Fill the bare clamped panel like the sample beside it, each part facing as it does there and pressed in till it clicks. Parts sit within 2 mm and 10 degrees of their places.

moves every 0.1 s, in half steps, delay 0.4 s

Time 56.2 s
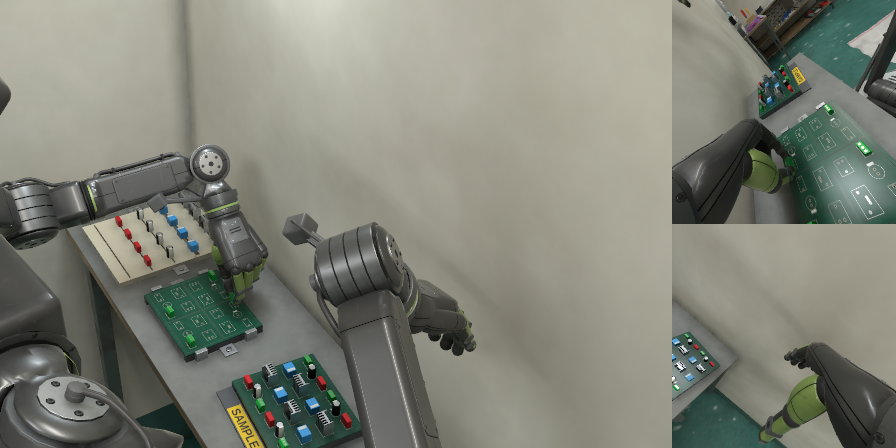C536 R530656405500600500573500568096t515488623i521606624m504606625r487607622l472604602e526642321 L470723505500600501441500580002t515465624i516440625m507455563r490457555l478458550e393679493

L498506499
hold
L498500499
hold
hold
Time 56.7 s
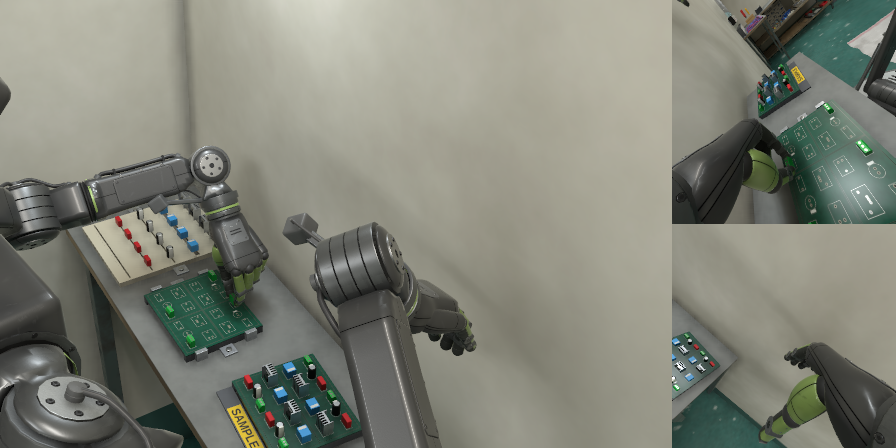C536 R530656405500600500573500568096t515488623i521606624m504606625r487607622l472604602e526642321 L470724505500600501441500581002t515465624i516440625m507455563r490457555l478458550e394679492

L495498497
L496498500
L498498504
L499500502
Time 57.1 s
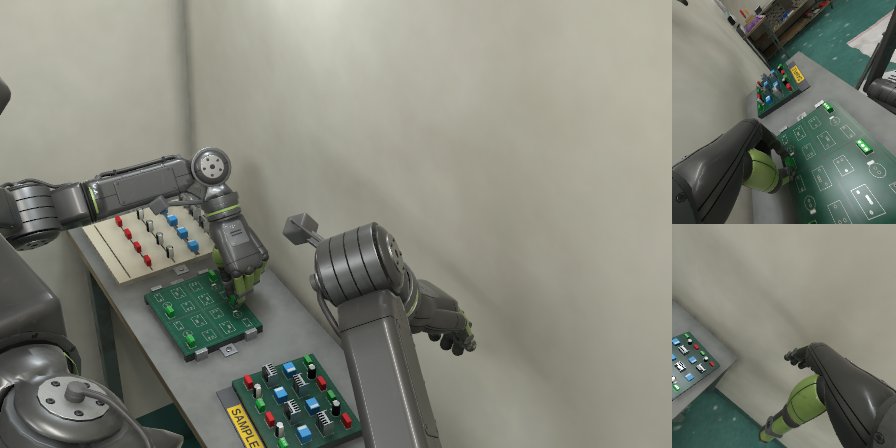C536 R530656405500600500573500568096t515488623i521606624m504606625r487607622l472604602e526642321 L470724505500600501441500581002t515465624i516440625m507455563r490457555l478458550e394679492

L498500499
hold
hold
L498498499t501488496i502512496
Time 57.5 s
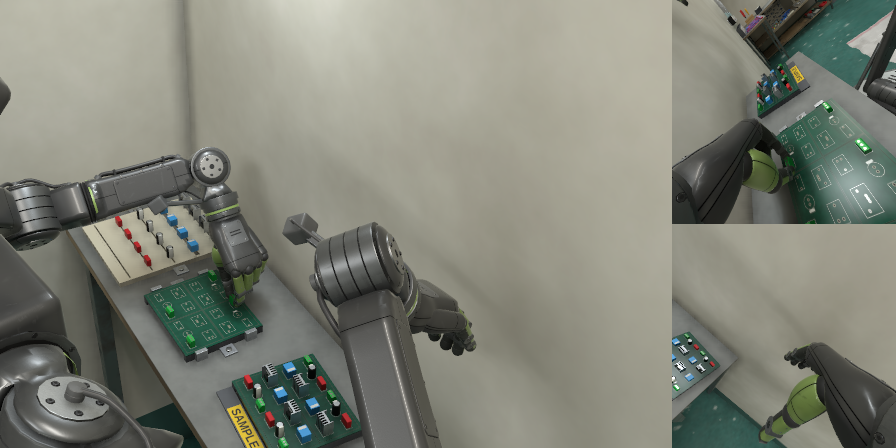C536 R530656405500600500573500568096t515488623i521606624m504606625r487607622l472604602e526642321 L470724505500600500441500581002t515465624i516440625m507455563r490457555l478458550e394679492

Lt501496499i501504499
Lt500501500i500499500
Lt500503500i500497500
hold
hold
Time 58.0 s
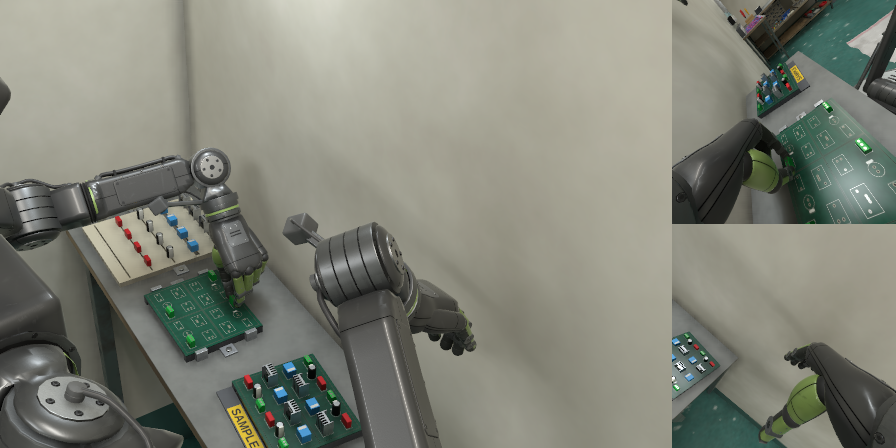C536 R530656405500600500573500568096t515488623i521606624m504606625r487607622l472604602e526642321 L470725505500600501441500581002t515465624i516440625m507455563r490457555l478458550e394679492

Lt500502500m500500502r500501502l500501501
L498494499t500502500m500502506r500502506l501502505
L498488499t500502500i499499500m499501504r500501504l500501504
L498480499m499502505r500501503l501502504
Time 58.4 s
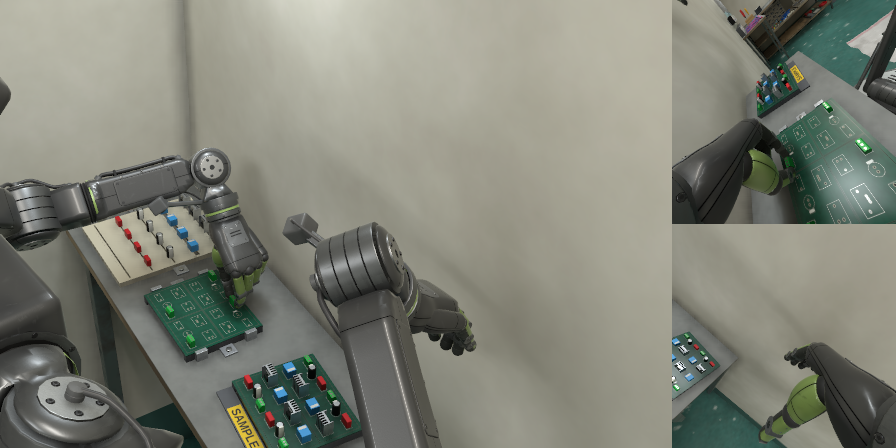C536 R530656405500600500573500568096t515488623i521606624m504606625r487607622l472604602e526642321 L470725505500600501441500581007t515468624i516437625m507455563r490457555l478458550e394679492

L498474499500498500500m500502504r500501505l501501504
L498478499m500501504l501501504
L498488499r500500504
L496496498500498500500m500499502
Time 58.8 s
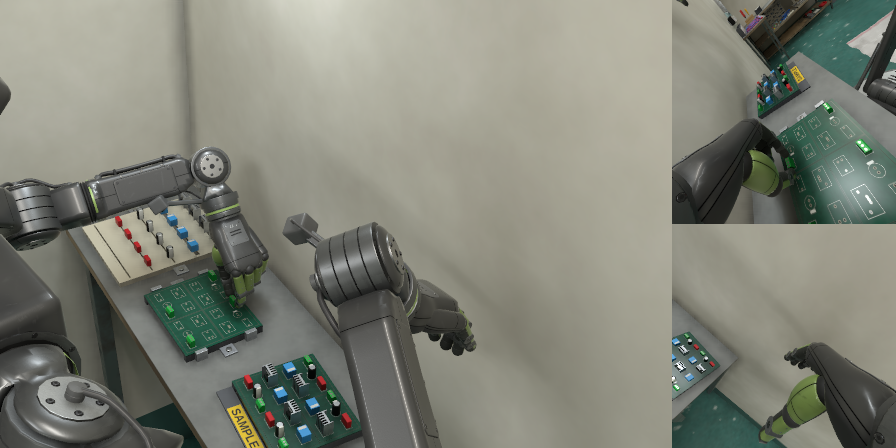C536 R530656405500600500573500568096t515488623i521606624m504606625r487607622l472604602e526642321 L470724505500600501441500581008t515470624i516436625m507456567r490459560l478460554e394679492

Lt500502500i500499500l500500501
L498500499m500499502
hold
hold
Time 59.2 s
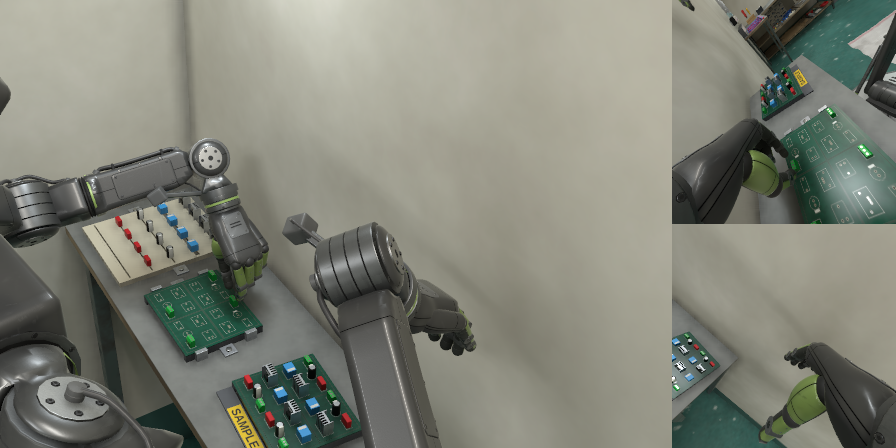C536 R530656405500600500573500568096t515488623i521606624m504606625r487607622l472604602e526642321 L470720505500600501441500580009t515470624i515435625m506458572r490460565l479461559e393678493

hold
L498508499500504500500
L498516499500508500500
L498516499500506500500
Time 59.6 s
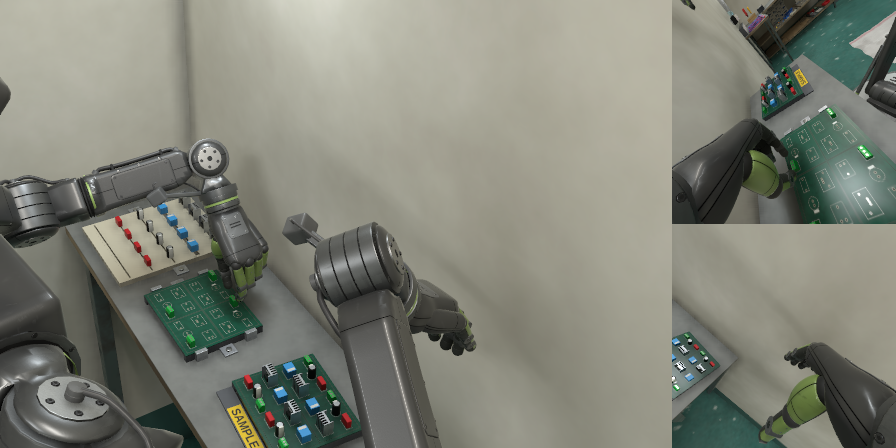C536 R530656405500600500573500568096t515488623i521606624m504606625r487607622l472604602e526642321 L470720505500600501440499580011t514472624i515434625m507457574r490460566l479461560e393678493

L498510499
L496508498
L496504498t500495500i500505500
L498500499500498500500
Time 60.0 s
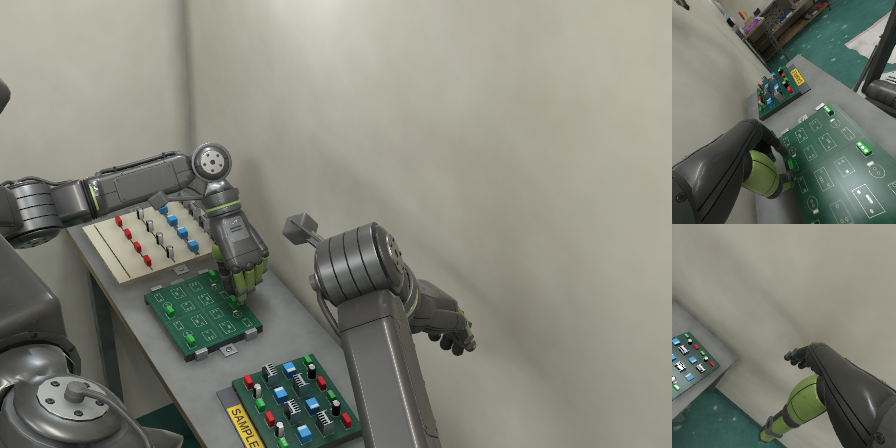C536 R530656405500600500573500568096t515488623i521606624m504606625r487607622l472604602e526642321 L470723505500600501443499582012t514472624i515434625m507457574r490460566l479461560e394678493

L498498499500496500500i500505500
L498498499t501496500i501505500
L497500501t501501500i501505500
Lt500499500i500502500
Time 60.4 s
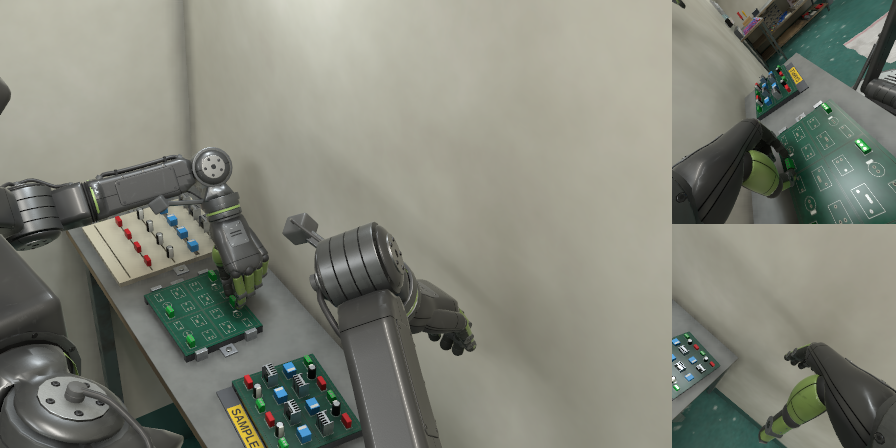C536 R530656405500600500573500568096t515488623i521606624m504606625r487607622l472604602e526642321 L470724505500600501443499582008t515470624i515437625m507457574r490460566l479461560e394679492

Lt501493498i501507497m500500499r500500499l500499499
L498500499t501485496i502512495m500500497r500500497l501500497
Lt502482494i503516494l501500497
Lm500500497r500500497l501500497
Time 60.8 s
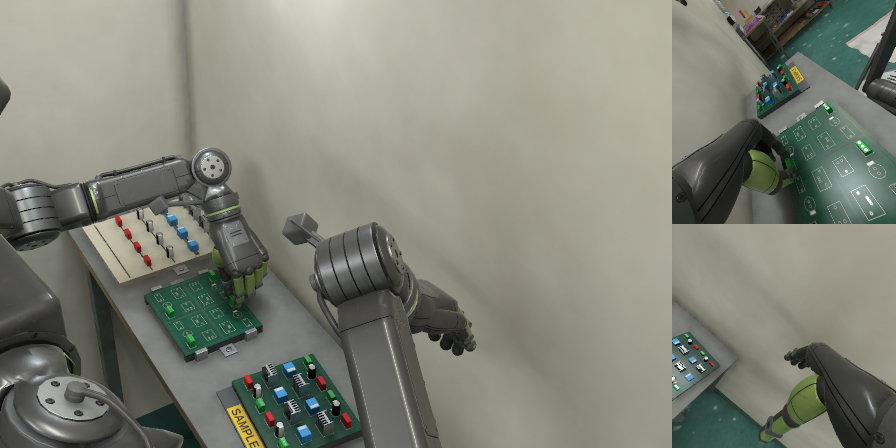C536 R530656405500600500573500568096t515488623i521606624m504606625r487607622l472604602e526642321 L470724505500600501441499581005t515469624i516441626m507457574r490460566l479461560e394679492

Lm500500497r500500497l501500497
Li502516494m500500497r500500497
L498496499500496500500m500500497r500500497l500500498
L498496499501494498500
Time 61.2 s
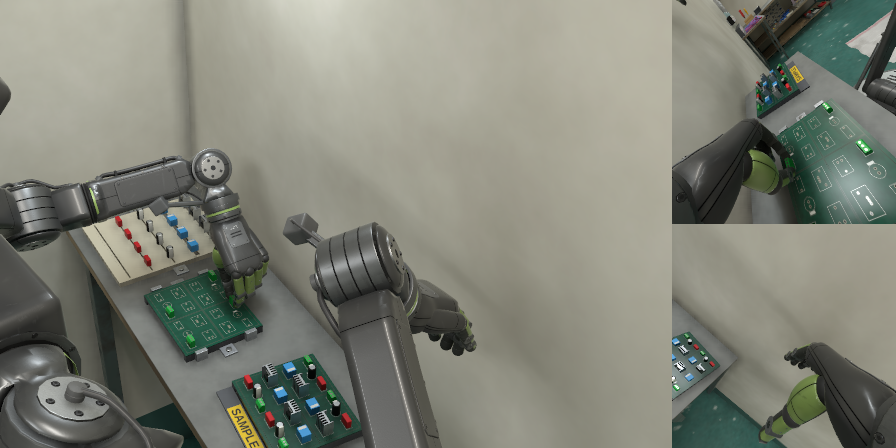C536 R530656405500600500573500568096t515488623i521606624m504606625r487607622l472604602e526642321 L470725505500600501442499581002t515466624i516442625m507457571r490460563l479461557e394679492

Lm500500497r500499497l500499498
hold
Lm500500497
Lm500499498r499499499l500499499
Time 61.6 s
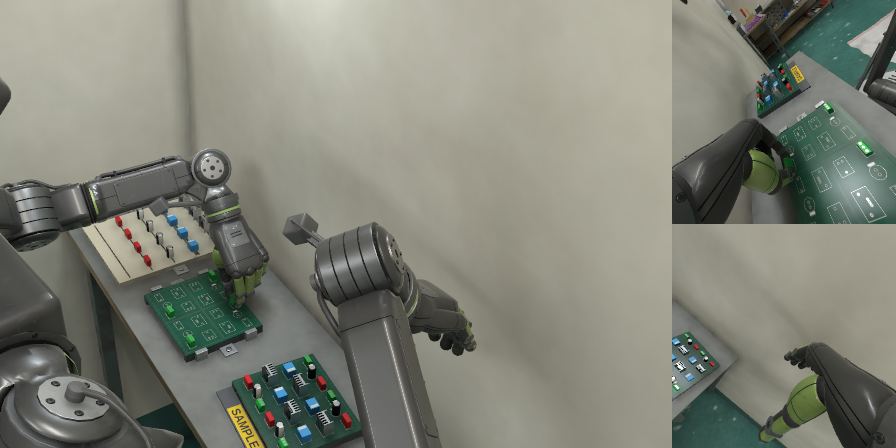C536 R530656405500600500573500568096t515488623i521606624m504606625r487607622l472604602e526642321 L470725505500600501440499580002t515466624i516441625m507456568r491460559l479461554e394679492

hold
L498498499498500499500
L498498499496502498500m500499499r500499499l500499499
L497498501496504498500
L497500501497506496500
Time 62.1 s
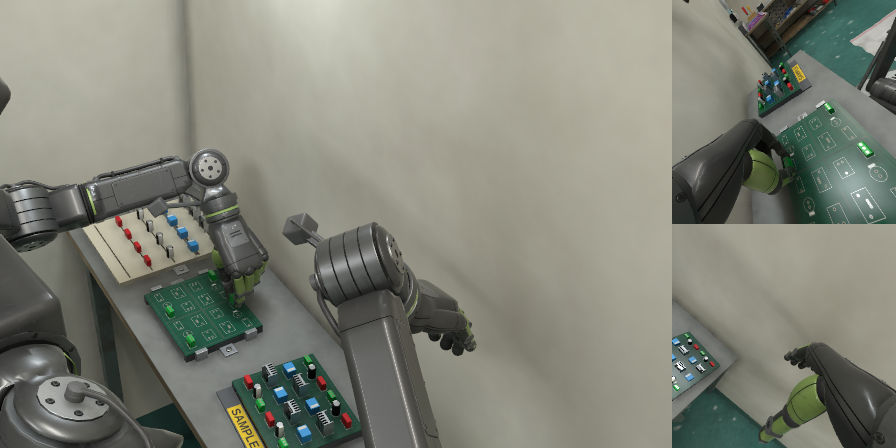C536 R530656405500600500573500568096t515488623i521606624m504606625r487607622l472604602e526642321 L470725505500600501439499580002t515466624i516442625m507456564r490459557l479460552e393680492

L498502499497504496500
hold
L496500498
L497500496
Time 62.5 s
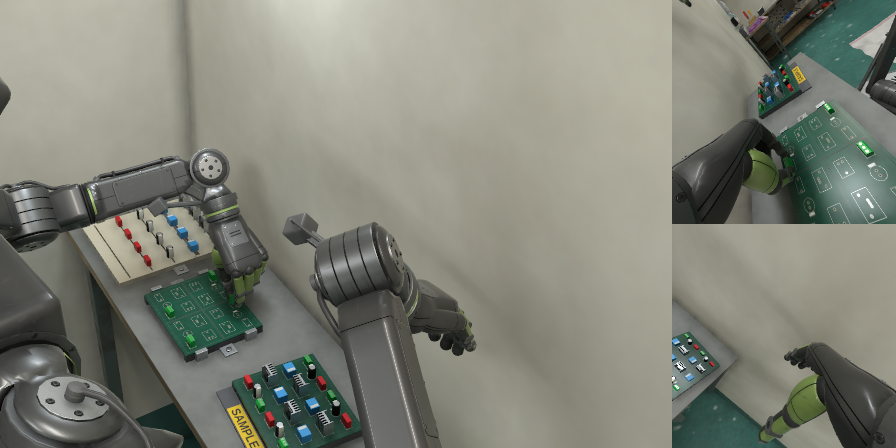C536 R530656405500600500573500568096t515488623i521606624m504606625r487607622l472604602e526642321 L470725505501600499441501580003t515466624i516442625m507455563r490458556l478458551e393680492

L498498499
L502498501
L499498502
L496498500
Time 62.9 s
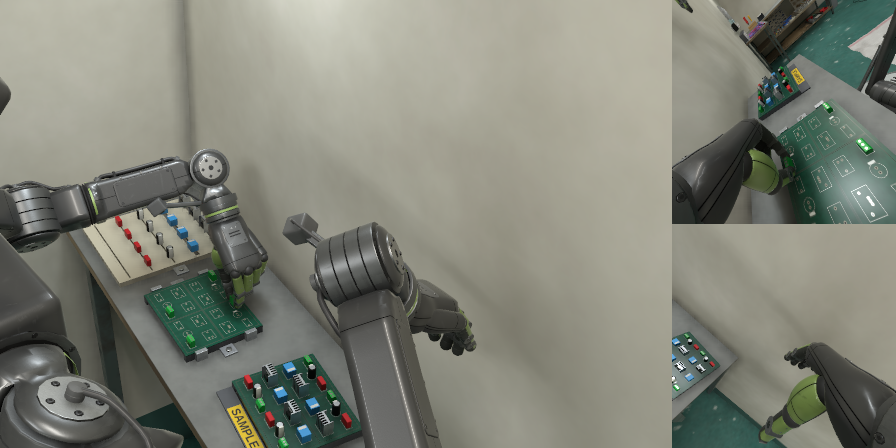C536 R530656405500600500573500568096t515488623i521606624m504606625r487607622l472604602e526642321 L470725505503600498442503581003t515466624i516442625m507455563r490458556l478458551e394680492

L496498498
L498500499
L498500499
L498500499
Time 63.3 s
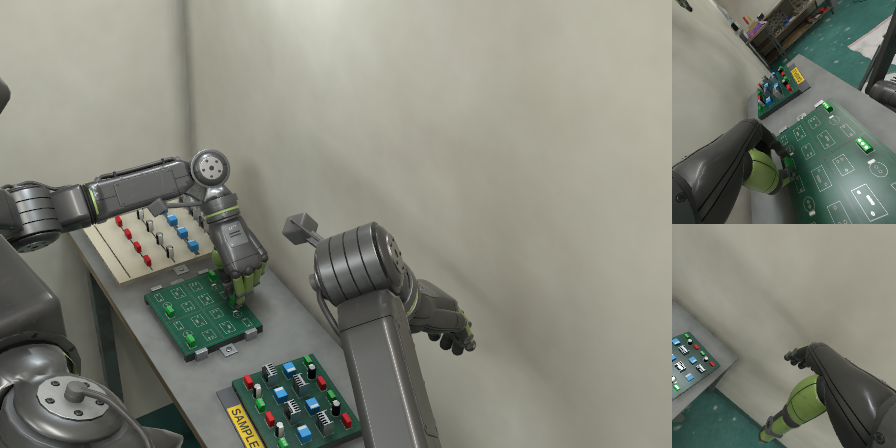C536 R530656405500600500573500568096t515488623i521606624m504606625r487607622l472604602e526642321 L470725505503600498442503581003t515466624i516442625m507455563r490458556l478458551e394680492

hold
hold
L498510499t502474489i505526488m500501501l500500501
L498522499t504463481i508536479
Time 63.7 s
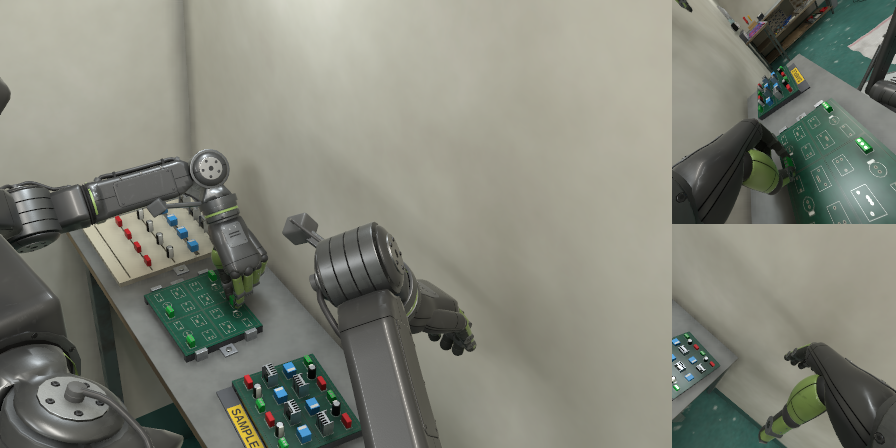C536 R530656405500600500573500568096t515488623i521606624m504606625r487607622l472604602e526642321 L470725505503600498442503581003t515466624i516442625m507455563r490458556l478458551e394680492

L499532497t504463480i508537477r500499500
L499540497m500500499
Lt504463480
L496540498l500500499
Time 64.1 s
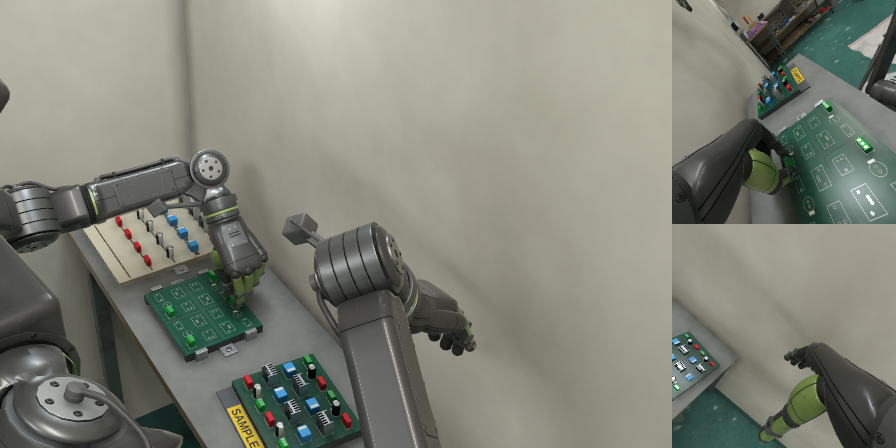C536 R530656405500600500573500568096t515488623i521606624m504606625r487607622l472604602e526642321 L470725505503600498442503581002t516465624i516442625m507455563r490458556l478458551e394680492

hold
L496538498
L496528498
L496516498
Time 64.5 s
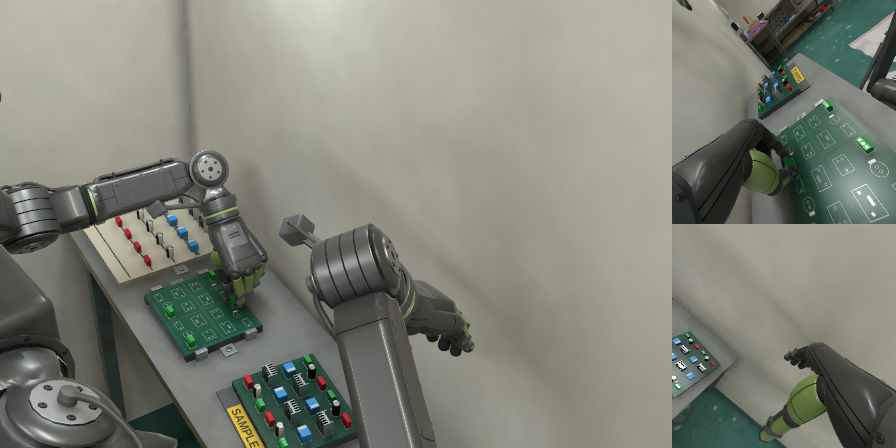C536 R529656404500600500573500568096t515488623i521606624m504606625r487607622l472604602e526642321 L471726505504600499442503581001t516465623i516442625m507455563r490457556l478458551e395680492

L496506498
L496498498
hold
hold
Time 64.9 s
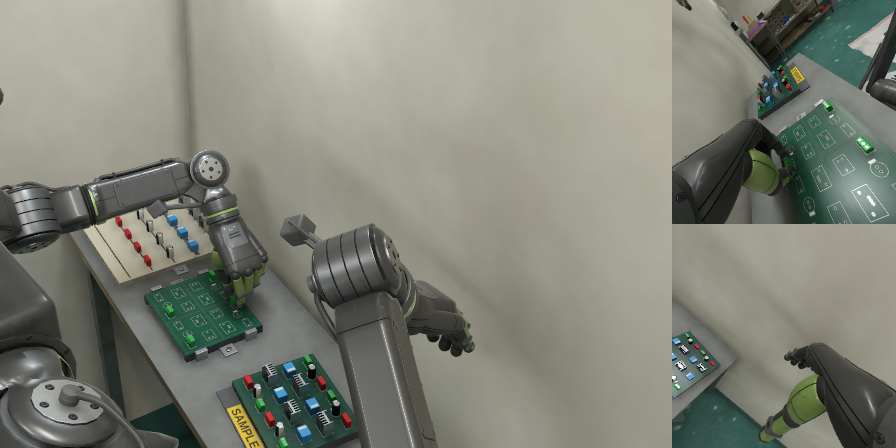C536 R530656404500600500573500568096t515488623i521606624m504606625r487607622l472604602e526642321 L471726505503600499442503581001t516465623i516442625m507455563r490457556l478458551e395680492

hold
L498498499
Lt505465483i507534481
L500494500t504470487i505529485
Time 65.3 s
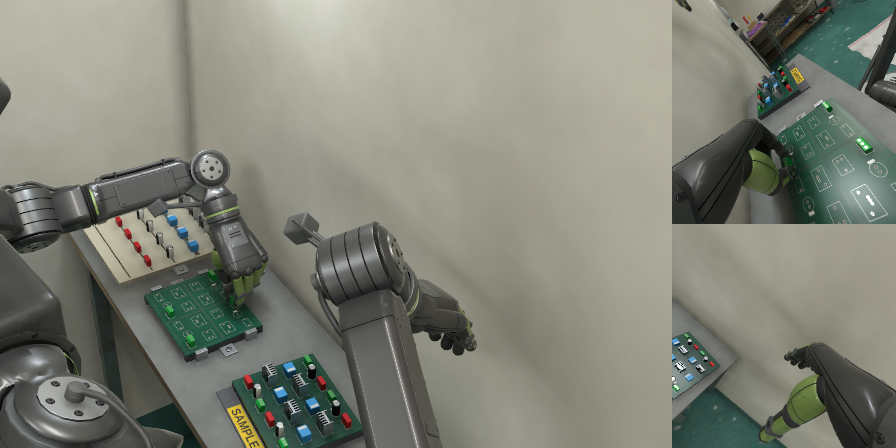C536 R530656405500600500573500568096t515488623i521606624m504606625r487607622l472604602e526642321 L470726505502600498442503581002t516465623i516442625m507455563r490457556l478458551e394680492

L500492500t504474489i505525488
L498490499t503477491i504523490
L496492498t503479492i503521491
Lt503480493i504520492
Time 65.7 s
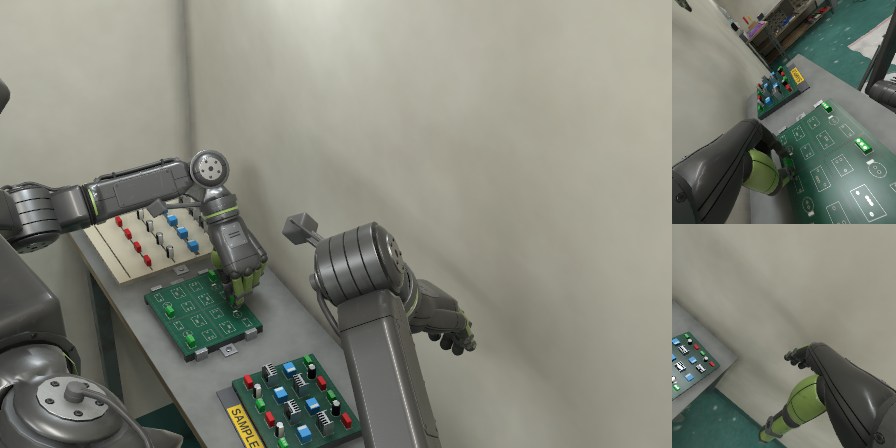C536 R530656405500600500573500568096t515488623i521606624m504606625r487607622l472604602e526642321 L470725505503600498442503581002t515465623i516442625m507455563r490457556l478458551e394680492

Lt504482494i499519492
Lt508485495
Lt511485495
Li499517493
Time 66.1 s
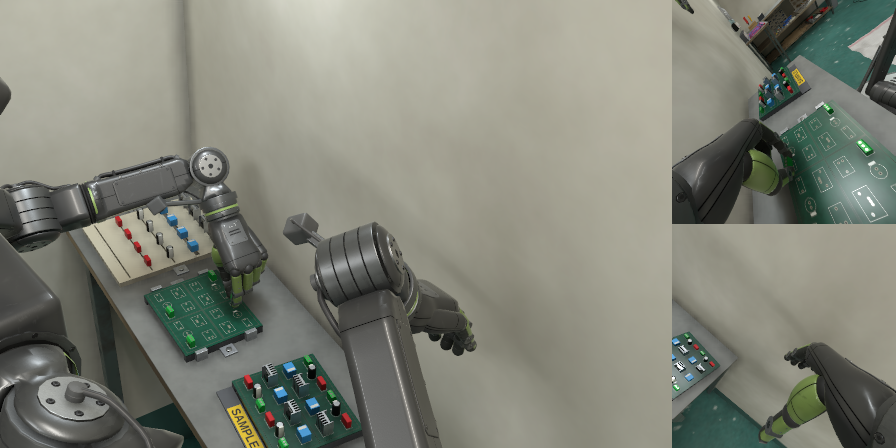C536 R530656405500600500573500568096t515488623i521606624m504606625r487607622l472604602e526642321 L470724505503600498442503581000t513464623i526444625m507455563r490457556l478458551e394680492

Li500516493
L498498499500498500500t503483494i502515494
L498498499498488499500
L497500501499480497500
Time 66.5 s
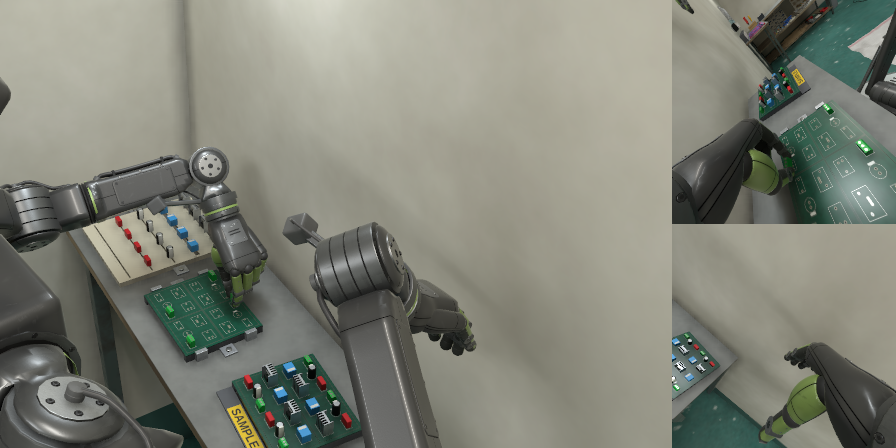C536 R530656405500600500573500568096t515488623i521606624m504606625r487607622l472604602e526642321 L470724505503600498442503581003t516466624i518442625m507455563r490457556l478458551e394680492

L497502501499482497500t499483494
L498502499498488499500
L498502499498494499500
L500502500
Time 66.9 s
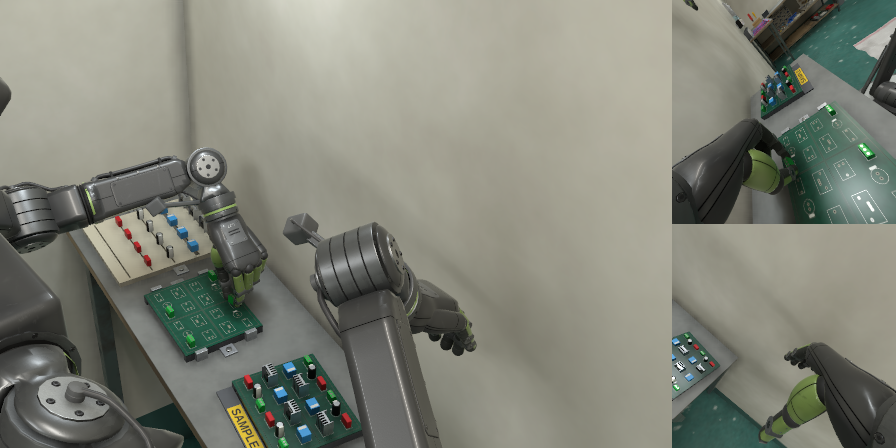C536 R530656405500600500573500568096t515488623i521606624m504606625r487607622l472604602e526642321 L470724505503600497437504578003t520466624i517442625m507455563r490457556l478458551e393680492

L499500497
Lt499484495
L498500499
L499500502
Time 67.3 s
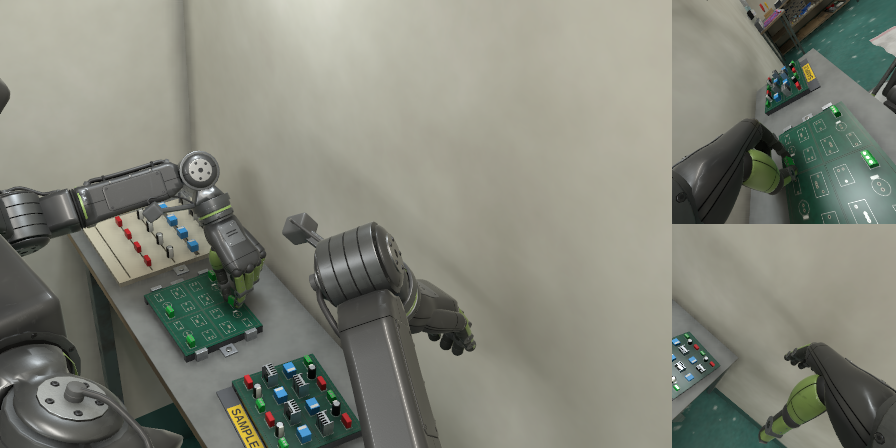C536 R530656405500600500573500568096t515488623i521606624m504606625r487607622l472604602e526642321 L470725505504600497431505573003t519466624i517442625m507455563r490457556l478458551e390682491

L497500501
L496500500
L496502500
L498502499
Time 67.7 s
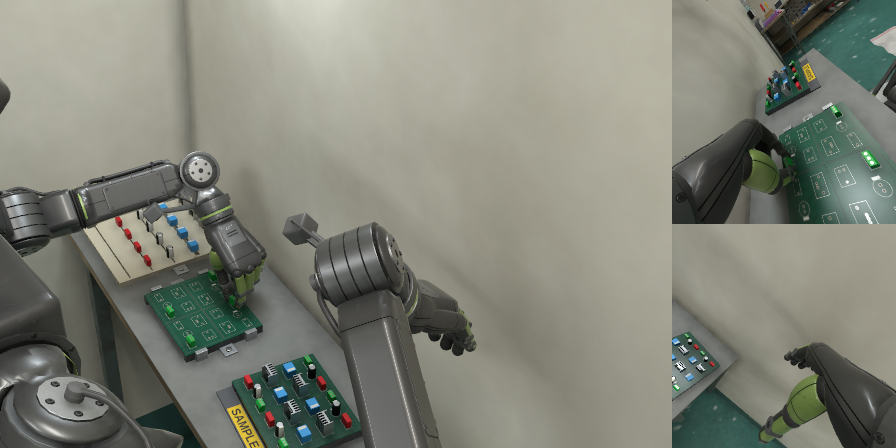C536 R530656405500600500573500568096t515488623i521606624m504606625r487607622l472604602e526642321 L471725505504600497432505573003t517466624i517442625m507455563r490457556l478458551e390682491

hold
hold
L498502499
hold
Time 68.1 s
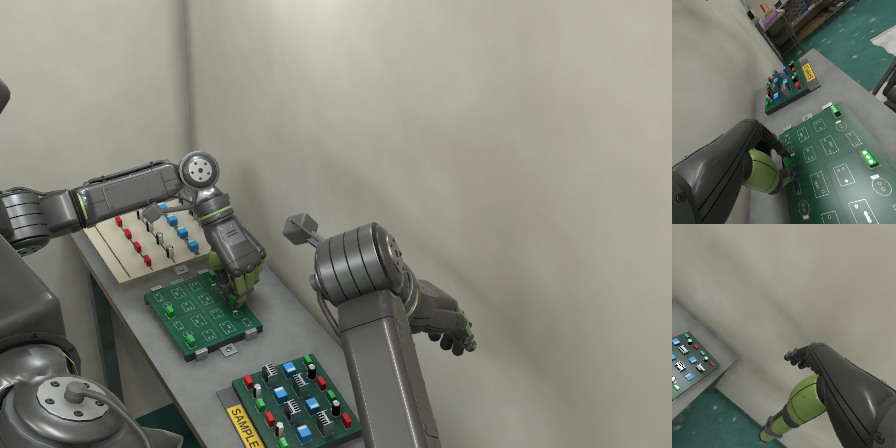C536 R530656405500600500573500568096t515488623i521606624m504606625r487607622l472604602e526642321 L470725505504600497432505573003t517466624i517442625m507455563r490457556l478458551e390682491

hold
L498498499500506500500
L497494501500512500500
L497496501500520500500
L497498501500524500500
L497500501500518500500
L498500499
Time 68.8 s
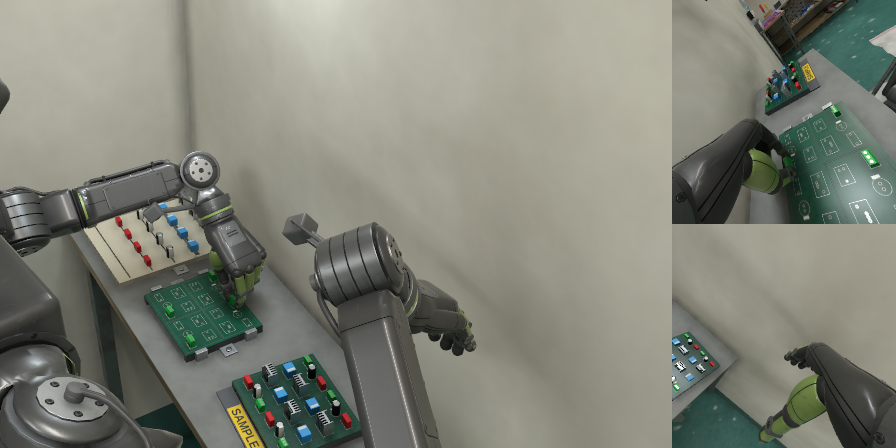C536 R530656405500600500573500568096t515488623i521606624m504606625r487607622l472604602e526642321 L471725505504600497433505574003t517466624i517442625m507455563r490457556l478458551e390682491

L499500497
hold
hold
L496498498
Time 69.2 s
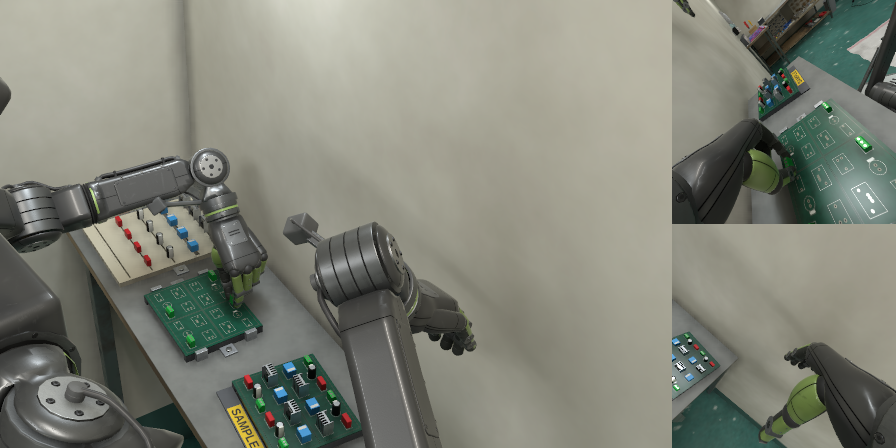C536 R530656405500600500573500568096t515488623i521606624m504606625r487607622l472604602e526642321 L470725505504600496444505583003t517466624i517442625m507455563r490457556l478458551e395679492

L496500500
L496500503
L499500502
L498502499
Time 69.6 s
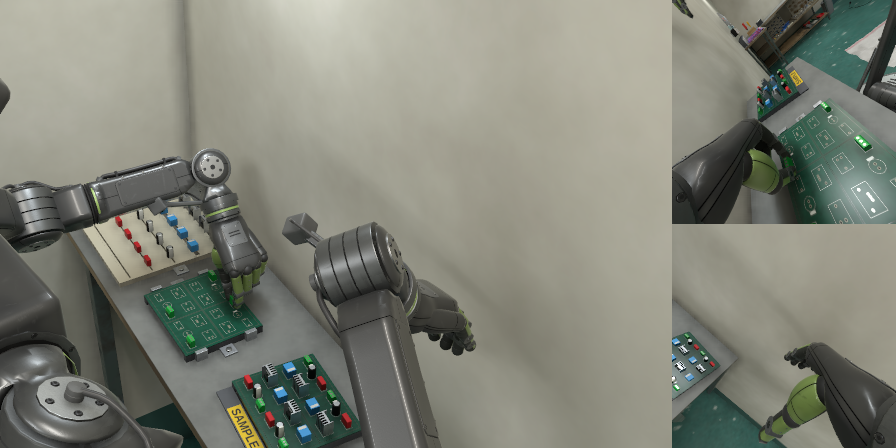C536 R530656405500600500573500568096t515488623i521606624m504606625r487607622l472604602e526642321 L470725505504600496445505583003t517466624i517442625m507455563r490457556l478458551e395679492

hold
hold
L498502499t501492497i501508497
Lt501500500i500501500
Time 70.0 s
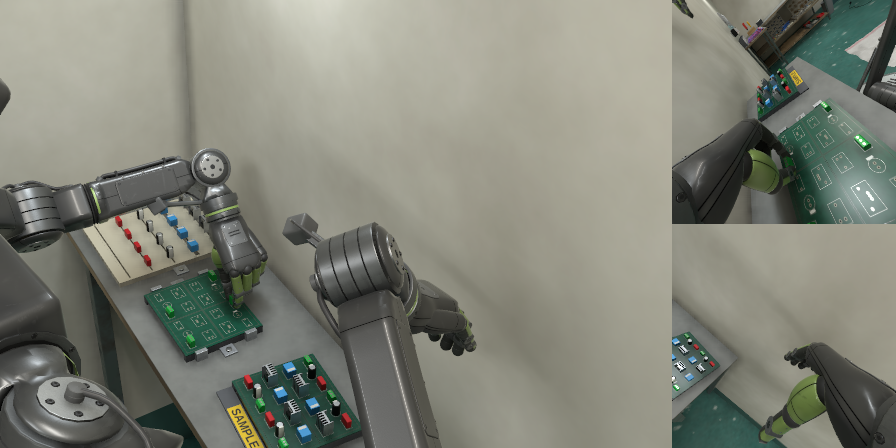C536 R530656405500600500573500568096t515488623i521606624m504606625r487607622l472604602e526642321 L470725505504600496444505583003t517466624i517442625m507455563r490457556l478458551e395679492

Lt500502500i500498500
Lt500504500i500497500
hold
hold
